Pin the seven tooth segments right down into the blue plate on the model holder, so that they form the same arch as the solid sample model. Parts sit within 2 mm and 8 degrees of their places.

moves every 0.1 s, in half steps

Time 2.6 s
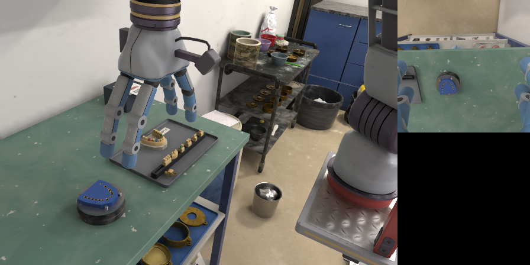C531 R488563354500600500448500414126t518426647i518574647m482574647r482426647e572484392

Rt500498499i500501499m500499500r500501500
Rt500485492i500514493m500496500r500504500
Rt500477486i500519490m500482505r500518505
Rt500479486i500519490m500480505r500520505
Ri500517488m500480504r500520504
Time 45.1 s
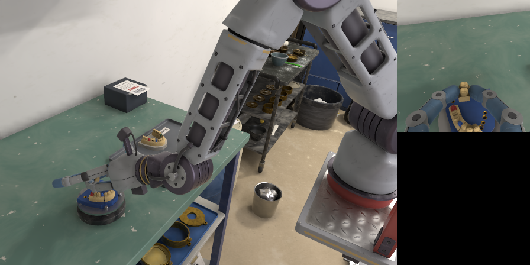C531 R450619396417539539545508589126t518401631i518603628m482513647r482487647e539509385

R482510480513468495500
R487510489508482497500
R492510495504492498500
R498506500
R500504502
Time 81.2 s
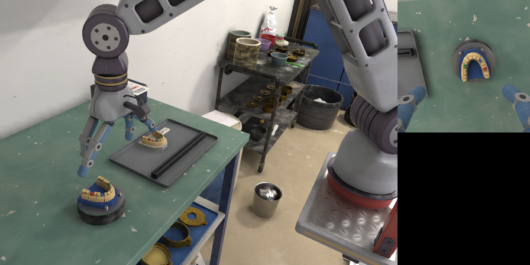C531 R464603396501600503445503416126t518401631i518603628m482557647r482443647e547497404

hold
hold
hold
hold
hold
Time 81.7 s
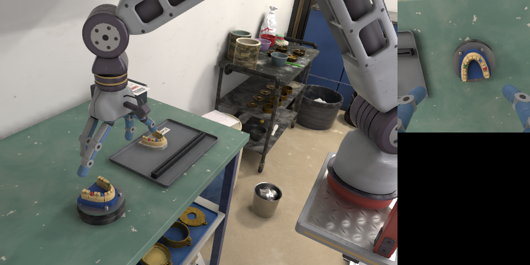C531 R464603396501600503445503416126t518402631i518603628m482557647r482443647e547497404

done
